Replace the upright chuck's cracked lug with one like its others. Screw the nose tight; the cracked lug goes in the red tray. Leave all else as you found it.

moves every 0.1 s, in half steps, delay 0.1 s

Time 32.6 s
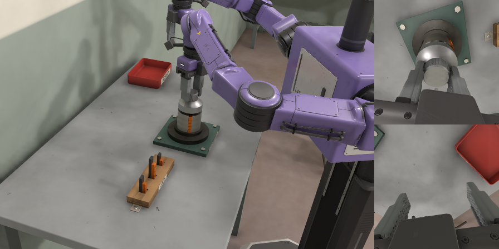C533 R507632586500600500438500579094e576605623 L518645516500600500446500416040e551603440

L502500499500358500500e504450495
L502500499500356500500
L502500499500356500500e507452500
L503500501500356500500
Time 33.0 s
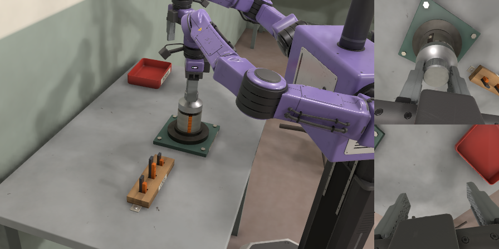C533 R507632586500600500438500579094e577605623 L518645516500600500524500403040e552594439

L501500502500358500500e512452504
L501500502500358500500
L501500502500358500500e515452509
L501500502500358500500
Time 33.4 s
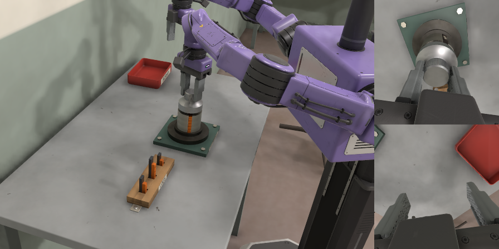C533 R507631586500600500438500579094e577605623 L518645516500600500582500442040e553588440

L501500502500358500500e518454513
L501498502500358500500
L501498502500356500500
L501498502500356500500e526454522
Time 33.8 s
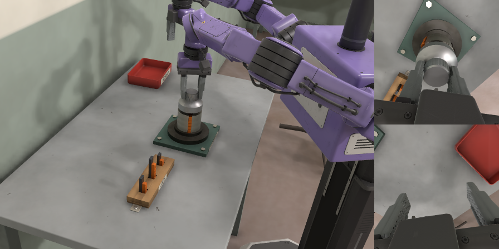C533 R507631586500600500438500579094e577605623 L518645516500600500596500530040e558578443

L499498503500356500500
L499496503502358499500
L499496503502358499500e530460528
L498496501500358500500e525468524
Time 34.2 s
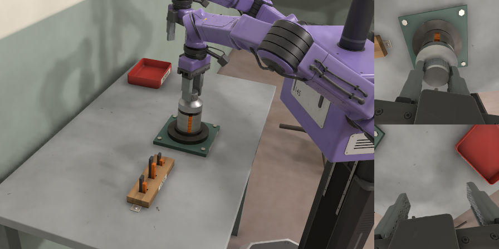C533 R507631586500600500438500579094e577605623 L518645516500600500552500585040e561572446

L498496501500358500500e513484513
L498494501500358500500e507492507
L498494501500356500500e504496502
L498494501500356500500e500500500
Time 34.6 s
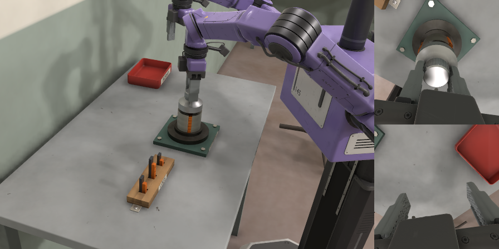C533 R507631586500600500438500579094e577605623 L518645516500600500465500594040e564568449

L500494500500356500500e499500498
L500494500500364500500e502498499
L500494500500374500500e503498501
L500494500500404500500e502498499
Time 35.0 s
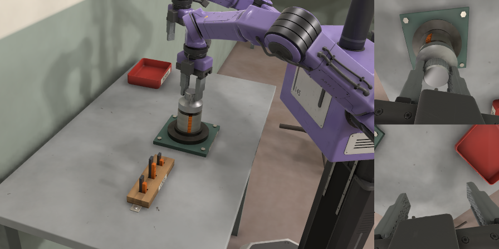C533 R507632586500600500438500579094e577605623 L518644516500600500412500548040e564568449

L500494500500442500500
hold
L499500498500492500500
hold
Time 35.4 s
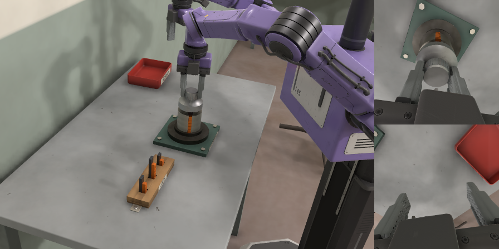C533 R507631586500600500438500579094e577605623 L518644516500600500400500507040e564568449

hold
L502492499
L502484499
L502470499
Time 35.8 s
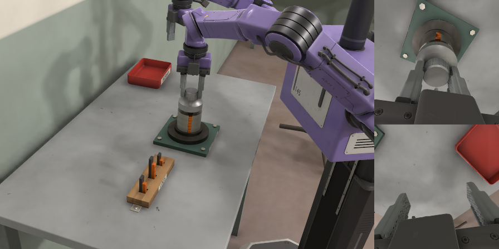C533 R507632586500600500438500579094e577605623 L518643516500600500400500506040e565568449

L502456499500504500500
L500436496500524500500
R501500494500500500494 L499426484500542500500e502490473
R508504471500502500500 L497446447500542500500
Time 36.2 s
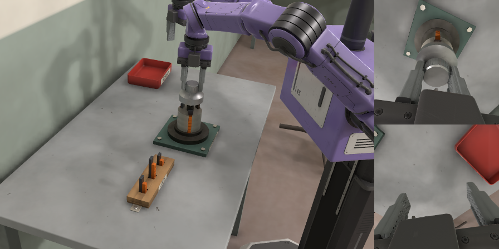C533 R507632586500600500438500579094e577605623 L518634516500600500401500516040e566565448

R514510441500502500484 L496478408500530500500
R523514407500504500500 L494510376500518500500e511470403
R527518383500504500475 L494524364500512500500
R532520372500506500500 L494530361500508500500
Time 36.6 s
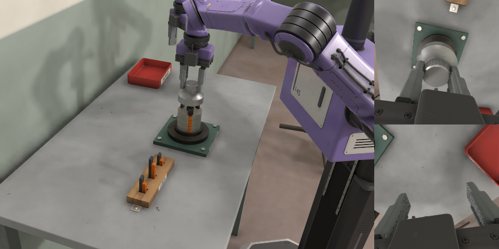C533 R509633577500600500440500580086e575603623 L517632502499600500405499530040e566563437

R533522370500506500488 L495530363499508498500
R535522369500506500500e452446469 L495532363499508498500e518506394
R534522367500506500491 L495532363499508498500e518514394
R534522367497506499500 L494532361500508500500e521520396
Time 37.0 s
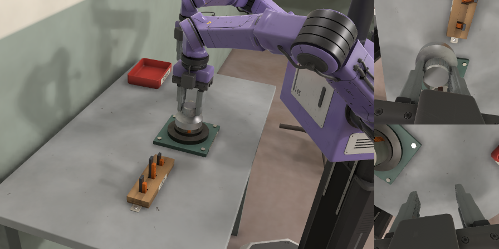C533 R514637555500600501442499582050e569595619 L516638479500600500406500534040e570560420

R534522367497506499491 L494532361500508500500e526520400
R533522370497506499500 L495532363500508500500e531524407
R532520375498506501495 L495532366499508498500e533528410
R528518392 L494532364499508498500e534532416
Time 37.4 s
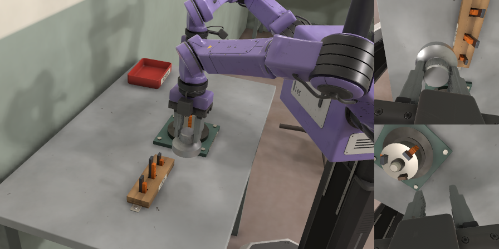C533 R520641531500600501446499584036e556582607 L515644453500600501408500539040e575565399

R522514412498504501500 L493532362499508498500e536534420
R515508445 L495532363500508500500e541536424
L495530366498508501500e542538428
L496530367498508501500e542540435
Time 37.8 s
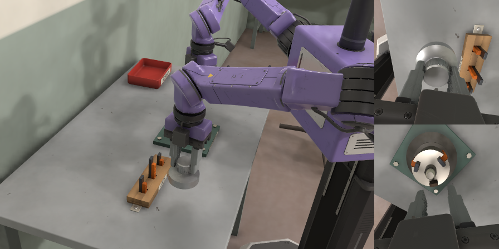C533 R523643520500600501447499585036e551577599 L514649433500600501410500543040e580569389

R502500499 L495528373498508501500e537540443
L495526389e531534456
L495520411500504500500e524528468
L498512444
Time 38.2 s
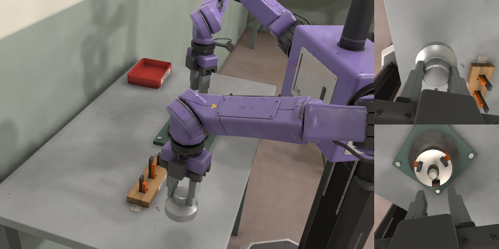C533 R524643520500600500447500585036e550577599 L514654411500600501412500547040e587577378

hold
hold
R499500503
L500498500
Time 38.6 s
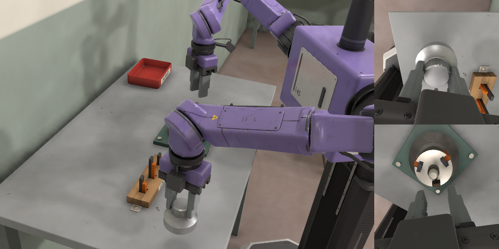C533 R524643520500600500447500585036e550577599 L513655408500600501412500547040e588578376

hold
R502512499
R503532501
R506550501499498498497
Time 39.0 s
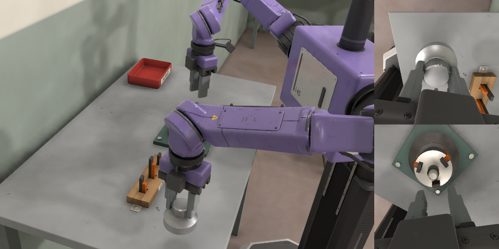C533 R523644520500600500447500585036e550577599 L513655408500600501412500547040e588578376

R504552500
R503548501
R503542501e488520500
R503532501
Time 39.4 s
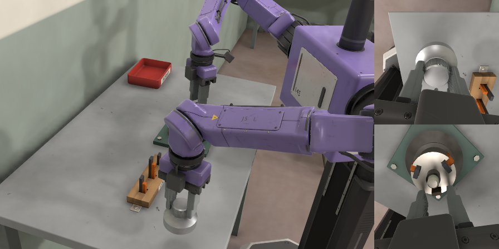C533 R524652520501600500446500584033e548580598 L513655408500600501412500547040e588578376

R500520500
R500508500
hold
R500500500500500500467
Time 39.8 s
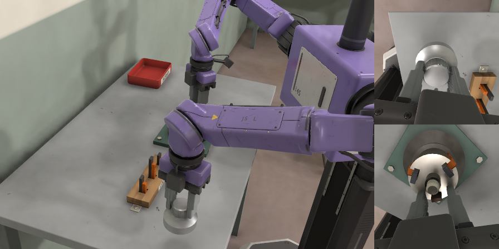C533 R524656520501600500446501584033e547582599 L513655408500600501412500547040e588578376

hold
hold
hold
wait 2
R501486502
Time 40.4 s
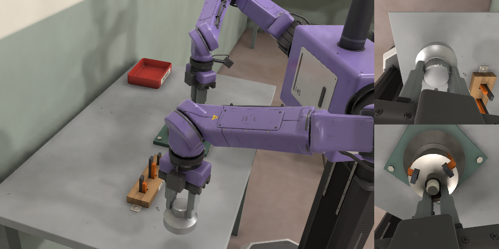C533 R524656520501600500446501584015e547582598 L513655408500600501412500547040e588578376

R501470502
R500448500
R500432500
R500420500e518474503
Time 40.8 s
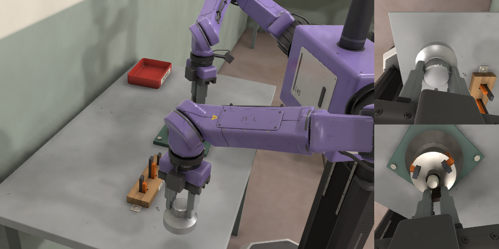C533 R524649520501600500446501584015e549579599 L513655408500600501412500547040e588578376

R501414502e520474501
R498404508e524472504
R492402521500502500500e530474509
R477424553500508500500e537494531
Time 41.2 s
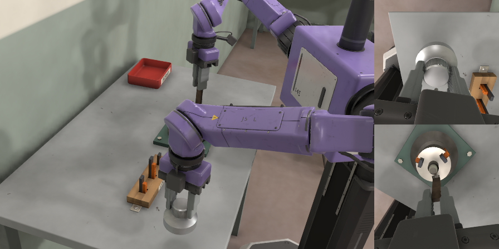C533 R524636521501600500446501584015e552576599 L513655408500600501412500547040e588578376

R463460588500512500500e540524551
R452492614500516500500e543548563
R446510627500516500500e543560563
R445516630503516501500e543560556
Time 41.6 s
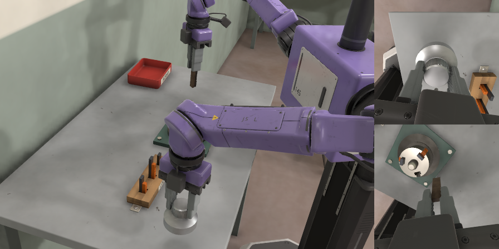C533 R518629534500600499452501588015e558578606 L513655408500600501412500547040e588578376

R447516629503516501500e540560548
R448516626503518501500
R446516627502518499500
R445518630502518499500
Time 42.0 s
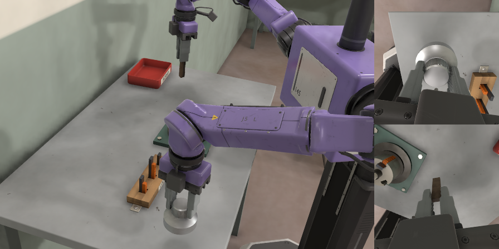C533 R508631557500600499462501592015e566590616 L513655408500600501412500547040e588578376

R445516630503516501500
R447516629503516501500
R447516629503516501500
R447516629501516502500
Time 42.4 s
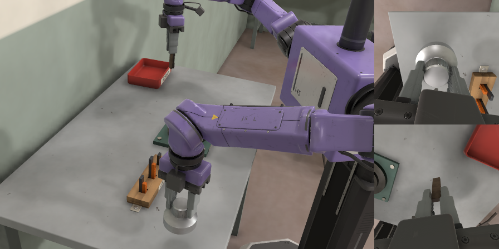C533 R499633576501600499469501595015e569594619 L513655408500600501412500547040e588578376

R445518630501518502500
R445520630501518502500
R448528626503516501500
R451544617503512501500
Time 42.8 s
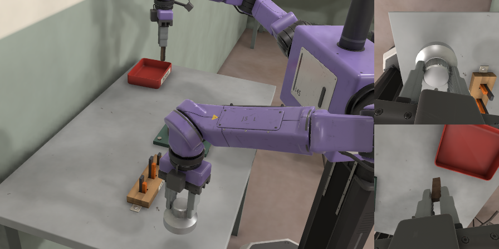C533 R489637599500600499480501598015e569597619 L513655408500600501412500547040e588578376

R457560604
R466566584
R473560562e484510494
R484542539e491510496
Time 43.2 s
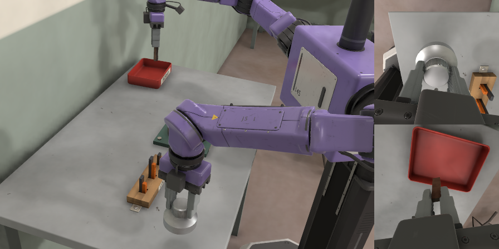C533 R483646614501600499483501599015e566597618 L513655408500600501412500547040e588578376

Re494508499
hold
hold
hold
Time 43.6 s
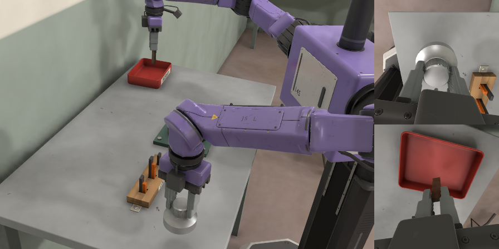C533 R482649616500600500483500598015e566598618 L513655408500600501412500547040e588578376

hold
R500526500
R500550500
R502570499
R500570500
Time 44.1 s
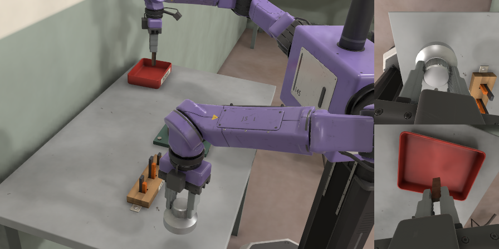C533 R482652616500600500483500598015e566598618 L513655408500600501412500547040e588578376

R503560501
R503544501
R502528499
R500516500500500500521
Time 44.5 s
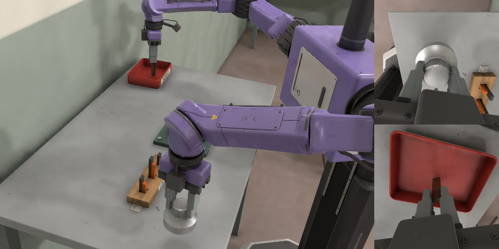C533 R482663616500600500483500598015e566600618 L513655408500600501412500547040e588578376

hold
hold
hold
hold
